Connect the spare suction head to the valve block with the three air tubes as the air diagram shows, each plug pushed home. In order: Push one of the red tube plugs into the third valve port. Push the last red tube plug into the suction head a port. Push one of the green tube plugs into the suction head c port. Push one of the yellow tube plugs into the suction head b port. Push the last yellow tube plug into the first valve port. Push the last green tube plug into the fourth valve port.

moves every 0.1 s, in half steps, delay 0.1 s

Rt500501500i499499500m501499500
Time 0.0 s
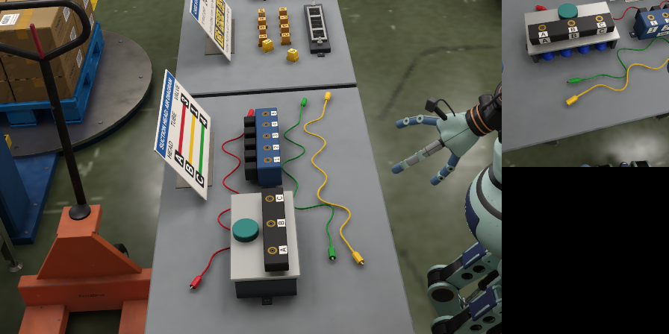C540 R570733525428568517551535578142t500418647i571541647m429541647e641657589

Rt500500499i497498500m503498500
Rt500517505i485492505m515492505
Rt500518505i485492504m515492504
Rt500516505i485492504m515492504
Rt500509501i485491502m515491502
Rt500506500i485491501m515491501
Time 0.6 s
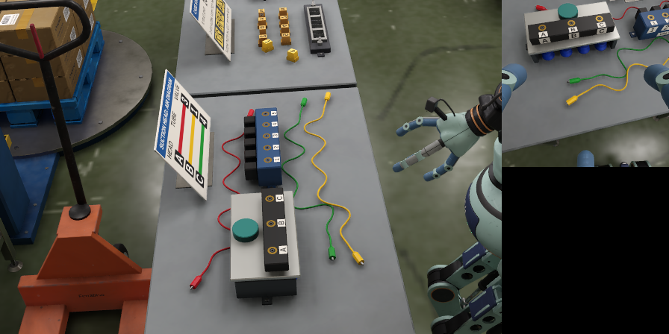C540 R570733525428568517551535578108t500437652i553531651m447531651e641657589

Rt500505500i485491501m515491501
Rt500506499i485491499m515491499
Rt500507499i486492499m514492499
Rt500508499i487493499m513493499
Rt500509498i489494499m511494499
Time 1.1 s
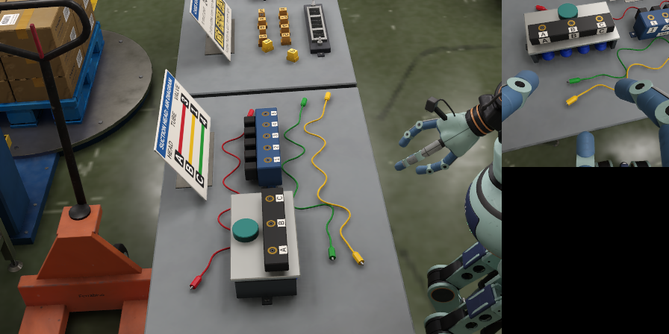C540 R570733525428568517551535578066t500448651i531518652m469518652e641657589

Rt500509497i489494498m511494498
Rt500509497i489494498m511494498
Rt500507498i490494498m510494498 B504502505
Rt500504498i490494497m510494497 B514507518
Rt500502499i491494497m509494497 B528513535
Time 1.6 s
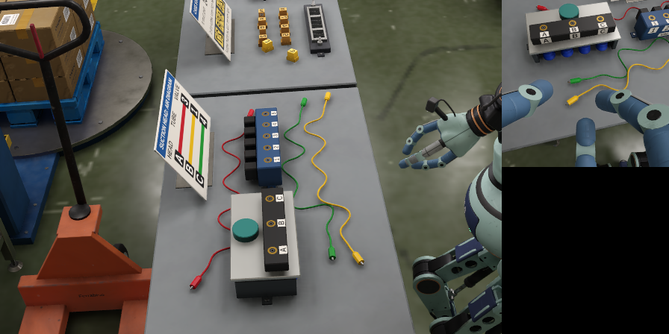C540 R570732523428567516550535579033t500461647i515509649m485509649e640657589

B540519549
B547523559
B550526564
B549525563
B543521554
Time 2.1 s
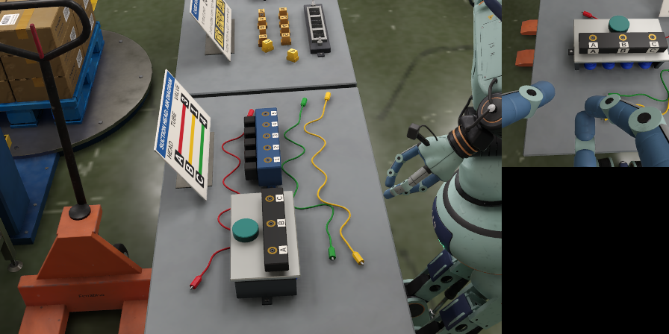C540 R556733500426568501533535588020t500462647i508504647m492504647e614657580

B533516542
B521510527
B508504511
hold
hold
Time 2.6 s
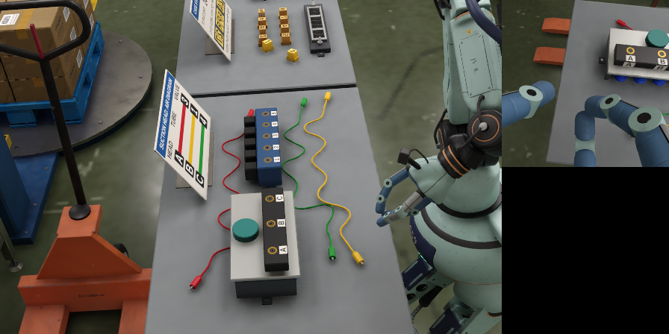C540 R550733486427568493523535591020t500462647i508504647m492504647e596657570

hold
hold
hold
hold
R500500502500502500500
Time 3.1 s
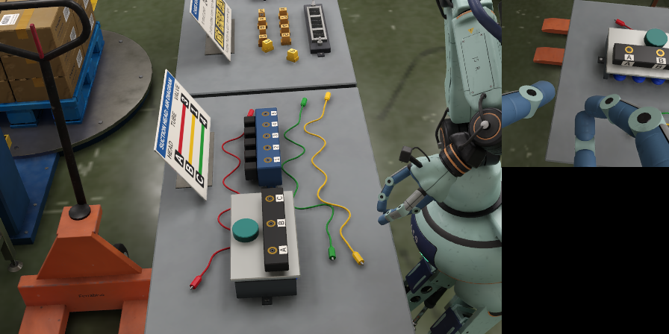C540 R551733486427568493523535591020t500462647i508504647m492504647e597657570

R494504513498508498500
R489508527493516497500
R485514538489526496500
R482516542487532494500
R477516539487534494500
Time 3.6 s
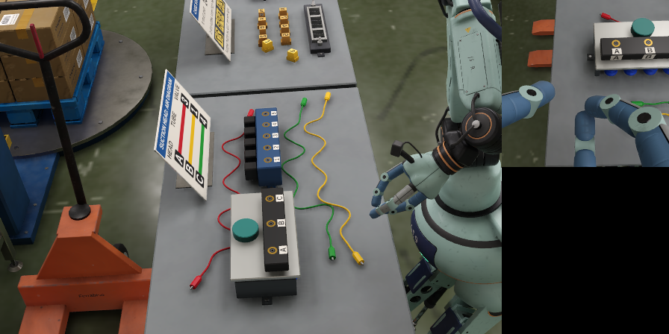C540 R548735493428569500537539584020t500462647i508504647m492504647e598657572

R472518536487536496500
R472518534487536496500
R470518536487534498500
R469518539487536498500
R469518541487536498500
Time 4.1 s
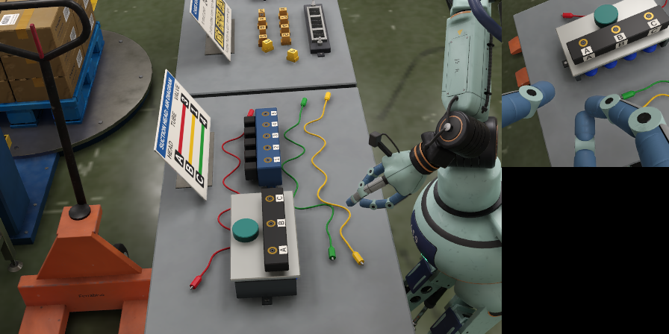C540 R541740504433573514564547561020t500462647i508504647m492504647e602656570

R467516541487536498500
R466516545488536500500
R466516547486534503500
R467518551486534503500
R470518553488536502500
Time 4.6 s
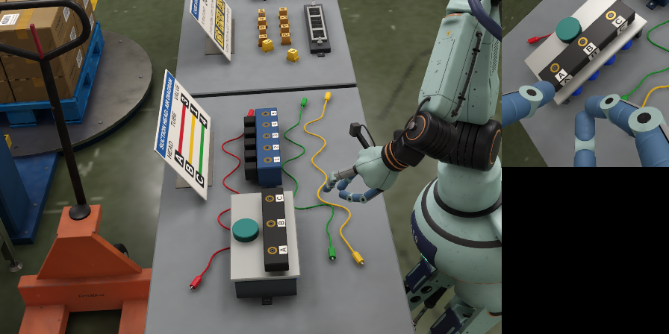C540 R532745516440576526579553530020t500462647i508504647m492504647e606655566

R470516555488536502500
R470516557488536502500
R473516560488536502500
R473516562489536504500
R476516564489536506500
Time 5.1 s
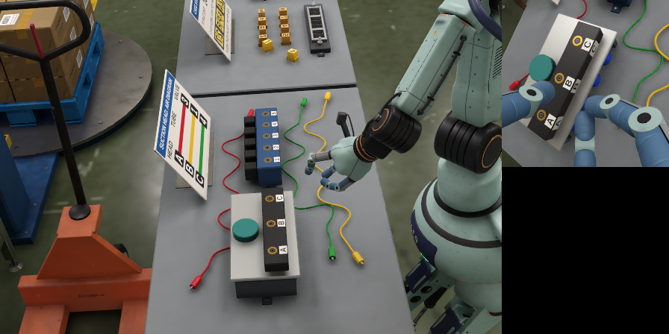C540 R524750533450579536583556495020t500462647i508504647m492504647e608655561

R480516563489534506500
R484516564491534506500
R488516565491536506500
R490516565489536506500
R492516565489536506500
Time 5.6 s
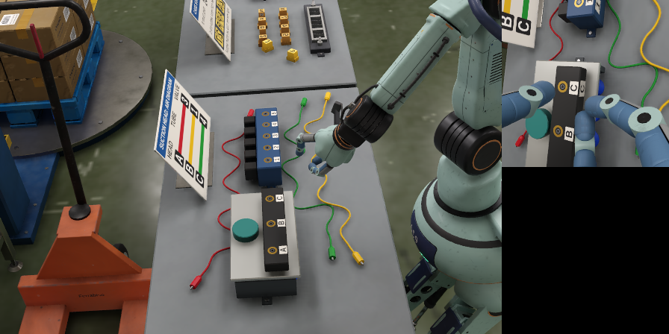C540 R519754551459580543572558462020t500462647i508504647m492504647e608654555

R496516564491536508500
R498516562493536507500
R497516558491536508500
R487516558491536508500
R478516555491536508500
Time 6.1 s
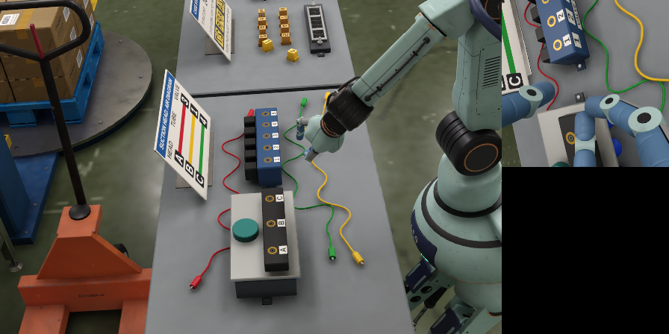C540 R518759568469582548550557435020t500462647i508504647m492504647e605654551

R474516554494536509500
R472516554494536509500
R473516552494536509500
R473514552494536511500
R472514554494536511500
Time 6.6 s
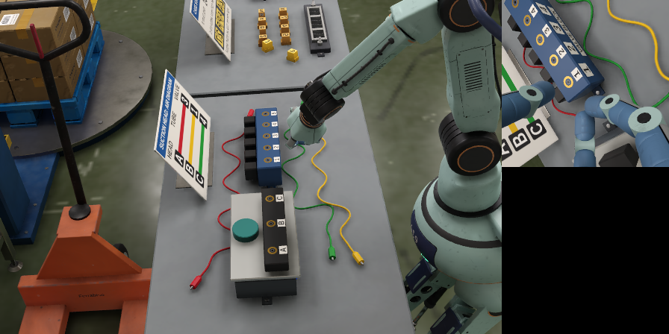C540 R511763583479584550520554418020t500462647i508504647m492504647e591656549

R472516556494536511500
R472516556496534511500
R472514556496536511500
R472514556496536511500
R472516556496534511500
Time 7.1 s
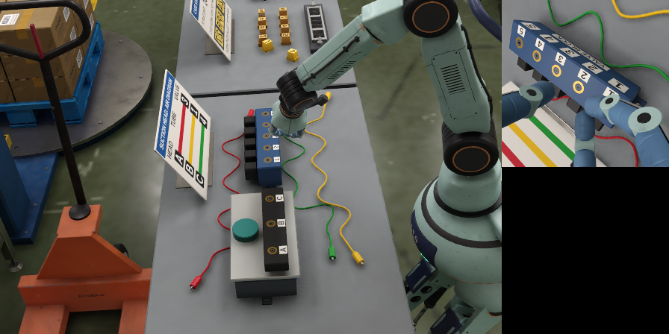C540 R503768599488585551485549414020t500462647i508504647m492504647e577659552

R474516556496534511500
R472514556496536513500
R472514556496536513500
R475514558498536511500
R475514560498534511500
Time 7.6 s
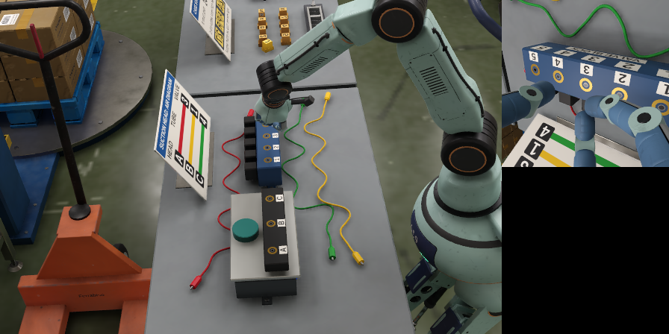C540 R496772615496587550452542423020t500462647i508504647m492504647e564665559

R473516558498534513500
R473516558499536515500
R475514558498536513500
R475514560498534513500
R475516560500534512500
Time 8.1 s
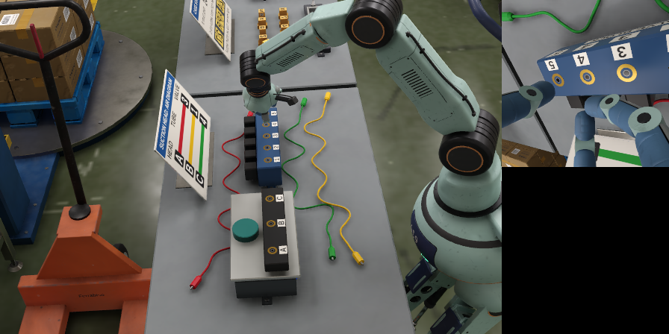C540 R489776631503588547425533443020t500462647i508504647m492504647e553674568

R475516560500536512500
R477516560501536514500
R477518560501536514500
R477522560500534512500
R477524558500534512500
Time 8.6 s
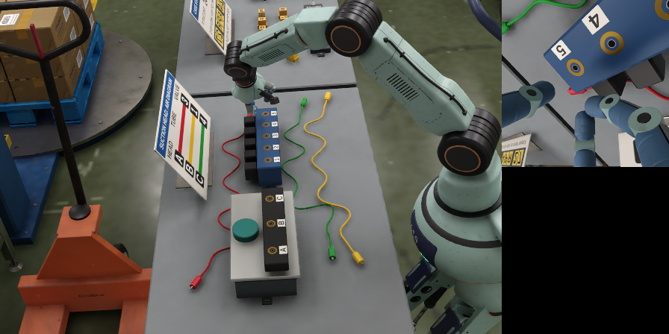C540 R482781647508589545407523472020t500462647i508504647m492504647e544685579

R479526557501536514500
R482530552503536514500
R482536552503534514500
R481546551502530512500
R485554548502526510500
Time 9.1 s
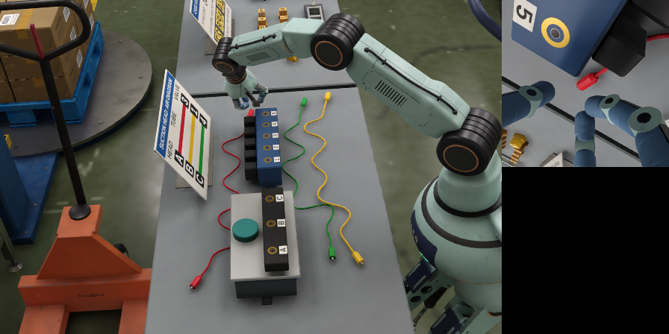C540 R477789662512590541401511505020t500462647i508504647m492504647e537701590

R489552537501516506500
R492538522501506504500
R496520509
R498506502
hold
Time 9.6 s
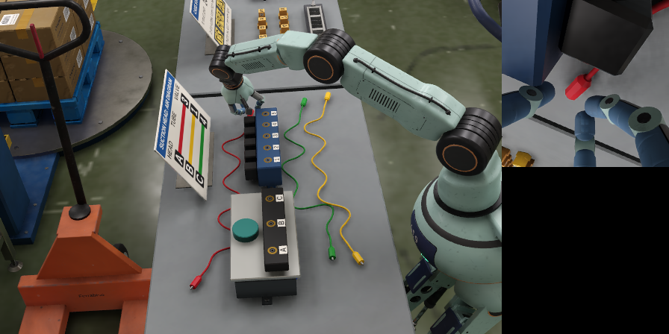C540 R474799669513591540401507516020t500462647i508504647m492504647e533714597

hold
R497508505502498498500
R494516509501494494500
R494526509498492492500
R495530505499492494500
R498528502
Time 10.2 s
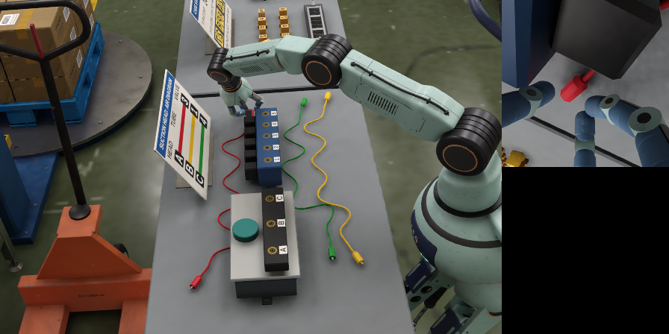C540 R473802671514590541401510512020t500462647i508504647m492504647e532719598

R500520500502498498500
R500512500
R500506500500500500500i500501501
Ri502502502
Ri504504503
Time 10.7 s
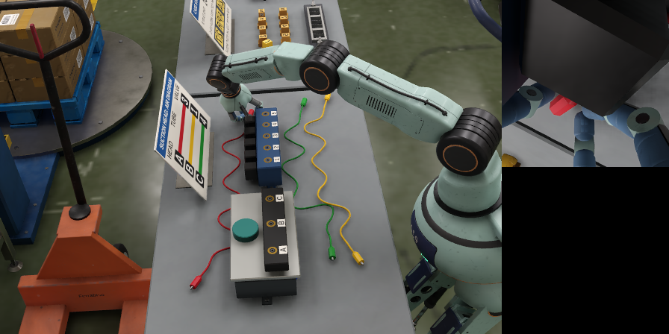C540 R473807671515590542401512510019t500462647i505502645m492504647e531723598

Rt500510500i502502501m505499497
Rt500507503i499500499
Rt500507503i498500497
Rt500509501i498500498
Rt500513499i498500499
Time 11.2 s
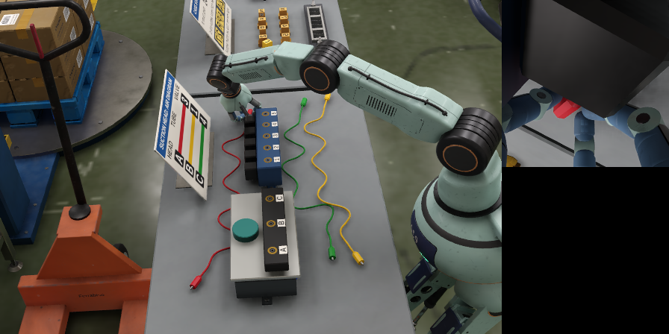C540 R473807671515590542401512510013t500470649i505503645m493503646e531723599

Rt500514498
Rt500515498i498499500
Rt500517496i496497499
Rt500520493i495494498
R498504500t500524489i493490496
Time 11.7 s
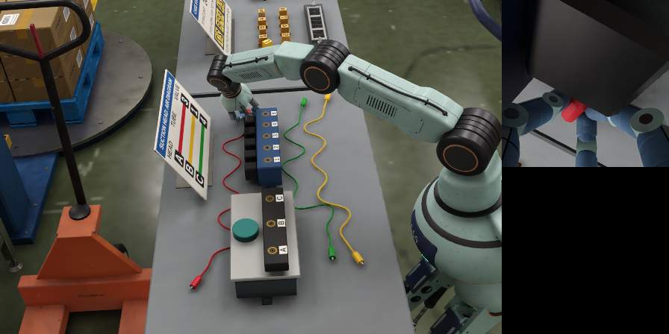C540 R473806671516590542401513510010t500478651i506506646m493506646e531723599

Ri494487495
Rt500524488i494484493
Rt500524488i493484492
R498502500
R498486500
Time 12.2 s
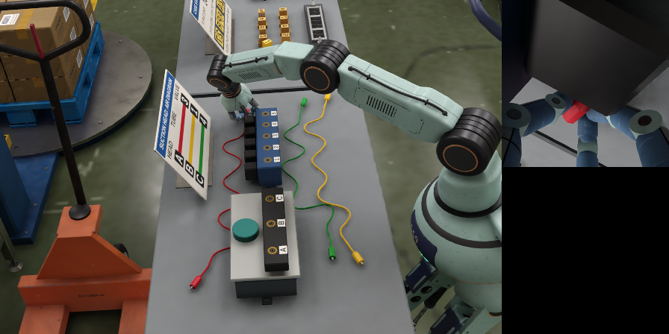C540 R473806671515590542401512510010t500480650i504507646m492507647e531723599

R500468500498502502500t500514494i499491497m507491495
R500452502492510512500t500519490i498487495m509488493
R502444502485518519500t500523488i496485493m508485492
R503444504482522524500i493484492m507484492
R500450502481522526500i493484492
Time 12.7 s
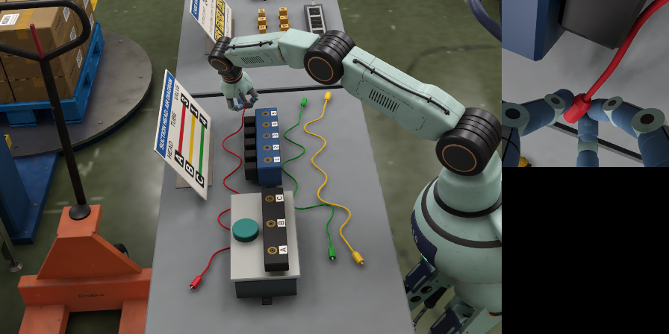C540 R473796671509594534402503518009t500480649i506507645m494507646e534717599

R498452500481522526500m507484492
R498454498482522524500
R501456494480522524500
R504460487480522524500
R506462480483524526500
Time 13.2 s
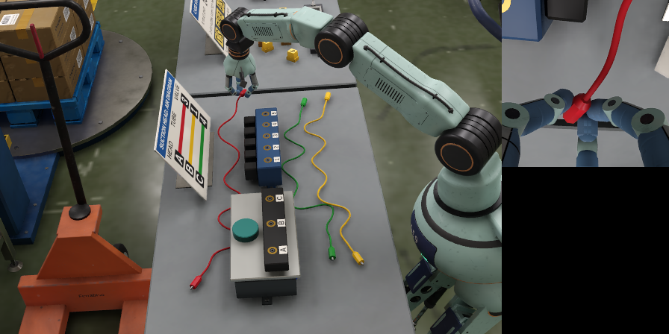C540 R473783670491598516409486539009t500480650i506506645m493506646e541708603

R510468476483524526500
R511476473480522524500
R513482471480522524500
R512486469481522526500
R514488469481522526500
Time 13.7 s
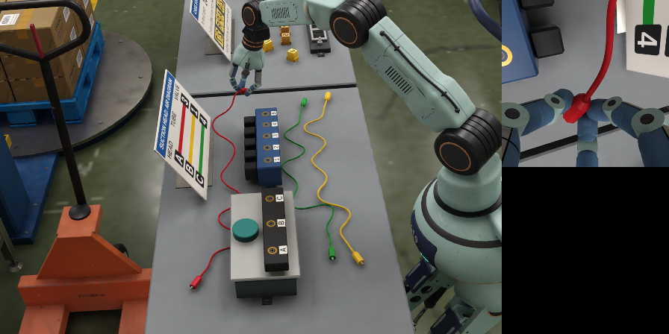C540 R474776662470595503425474561009t500480650i506506645m493506646e549693600

R516490468482522524500
R516492468482522524500
R516492468480522524500
R516492468480520524500
R516494468480520524500
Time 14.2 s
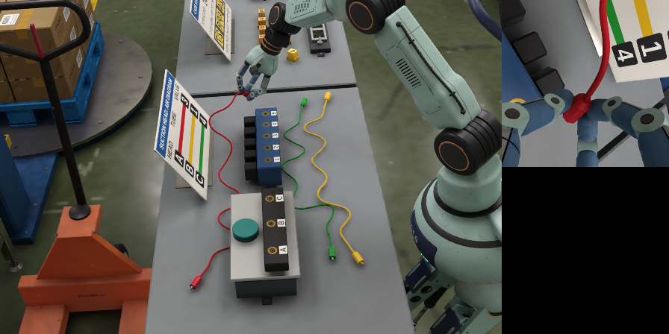C540 R478773653448585496447471580009t500480650i506506645m493506646e558682596

R516494466481522526500
R517494464481522526500
R518496466482522524500
R518498466480522524500
R518498466480522524500
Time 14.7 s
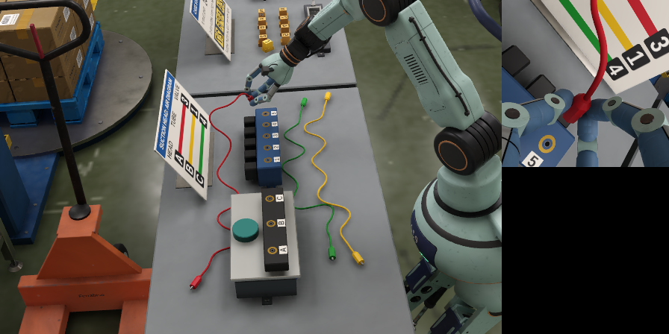C540 R482771644428569495471477593009t500480650i506506645m493506646e564675591

R518500466480522524500
R517500464483522526500
R517502464483522526500
R517506464480522524500
R516514458482520522500
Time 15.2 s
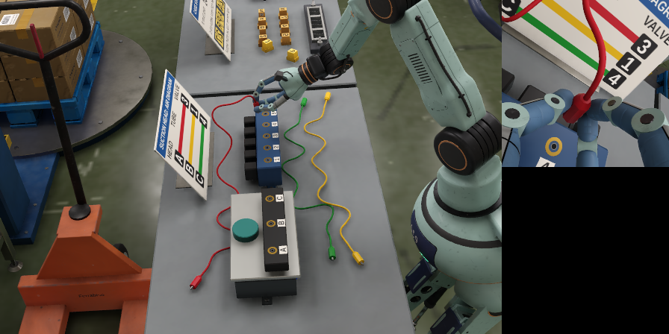C540 R487771635413550501495490599009t500480650i506506645m493506646e567672588

R516522456485516519500
R512528465492510512500
R506532480
R502522491
hold
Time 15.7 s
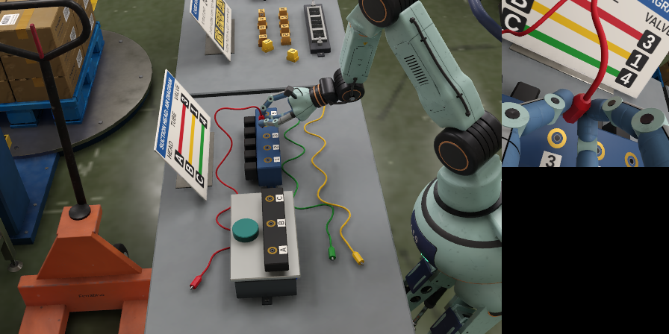C540 R490777626409540507507498600009t500480650i506506645m493506646e564674589

hold
hold
hold
hold
R505508503498500500500
R509516504496500499500
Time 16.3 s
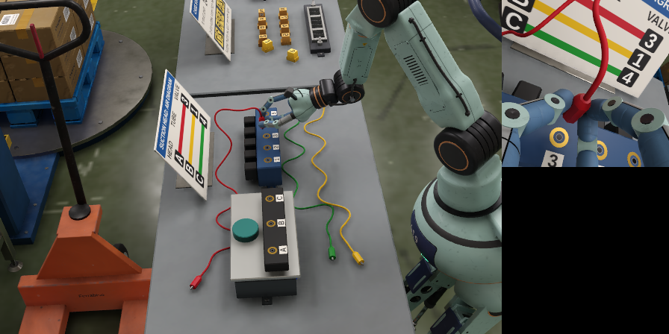C540 R490778626409540506506498600009t500480650i506506645m493506646e564675589

R509520506495500497500
R509522506495500497500
R507522503496500499500
R502518502496500499500
R500516502
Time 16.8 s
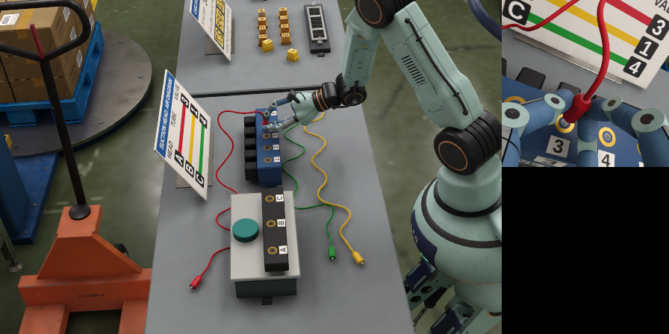C540 R492783628409542505506502600009t500480650i506506645m493506646e562678593

R500514502
R501514504
R501516504
R499518504
R501520504
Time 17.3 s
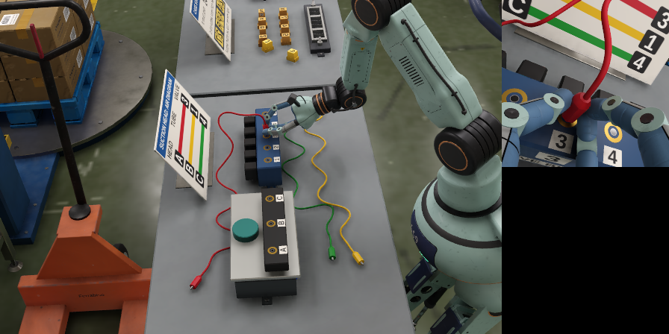C540 R492786628409542504506503600009t500479650i507505645m494505646e561680596

R501518504
Rt500518494i494496498m501496498
Rt500521491i491495496m501495497
Rt500523489m501493496
Rt500523489i492495496m500491496
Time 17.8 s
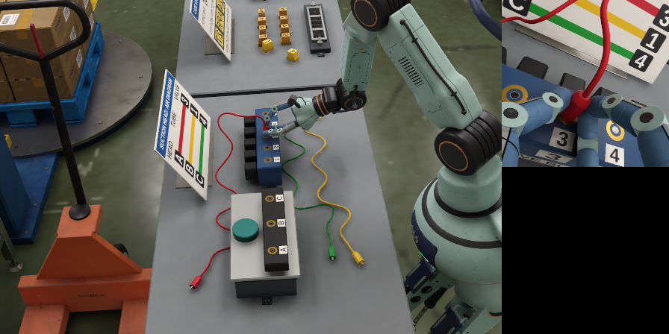C540 R492787628409542504506503600009t500478650i508505646m497505645e560681596

Rt500523488i495496497m499489495
Rt500524488m499488495
R499512504t500524488m500488495
R498504502t500524487i495496497m501487494
R498498500m502487494
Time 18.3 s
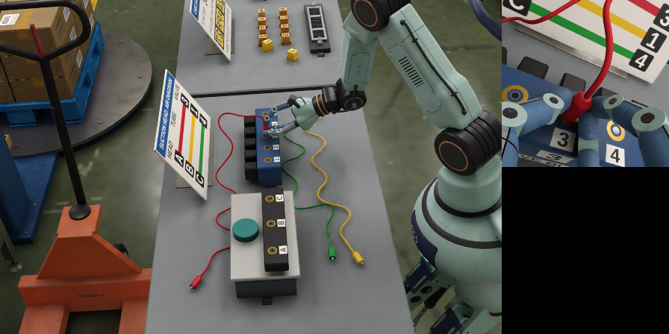C540 R492787628410543504506503600009t500479649i508507647m497505645e560681596

R500498500i495494497m504486493
R500498502i493489495m506485492
R500498502t500522489i493485493m507484492
Rt500521490i493484492
hold
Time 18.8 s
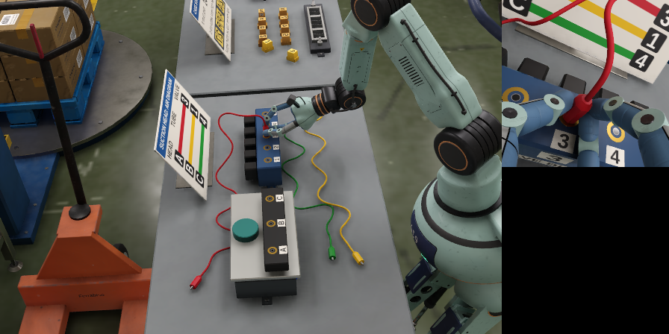C540 R492787628410543504506503600009t500480648i507507646m495506645e561680595

hold
Rt500491499i506504500m494504500
Rt500493498
R500498500t500493497i505505499
Rt500489498i506505500m494504499
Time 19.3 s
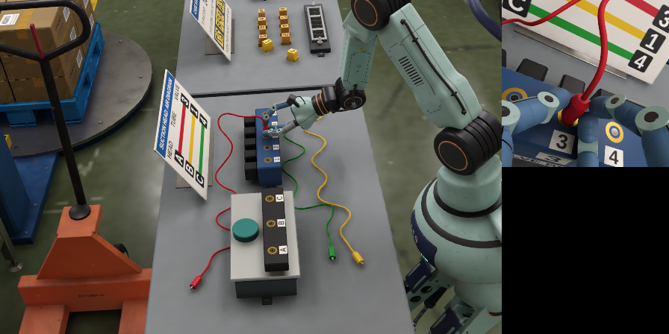C540 R492786628410543504506503600016t500475647i510508646m494507644e561680595

Rt500491501i504502501m494504500
Rt500495502m491504501
Ri500499501m487505505
Rm487504506
Rm487502505
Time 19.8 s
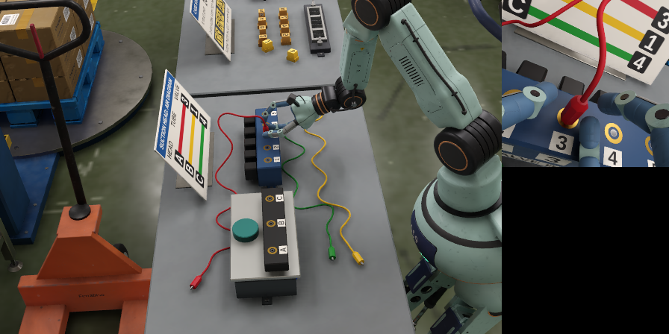C540 R492786628410542504506503600029t500464648i516512647m492509642e561680595

Rm488501505
Rm488500504
Rm488500504
R504504499m488500504
R516496499
R533486500m488501504
R553468498500496498500m491503503
